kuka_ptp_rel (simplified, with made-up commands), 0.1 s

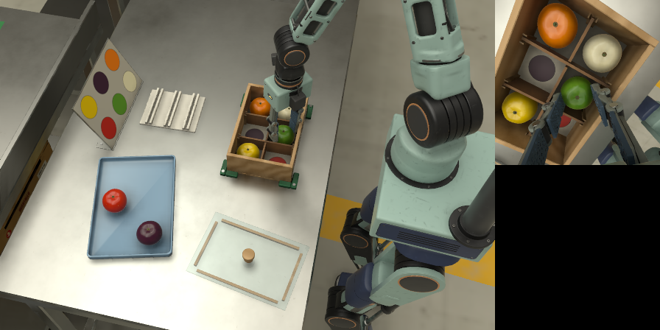R joints 53 33 36 136 -49 25 -113, 341 -111 60, 0 0 -100, -67 -74 0, 47. Torso joints 435. Base. Camera 200 723 1174, 15 -53 -84, -96 -27 0

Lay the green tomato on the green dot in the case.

PTP_REL {A1 -0.10, A2 0.13, A3 -0.10, A4 -0.10, A5 -0.09, A6 0.00, A7 0.06}
GRIP(45.2)
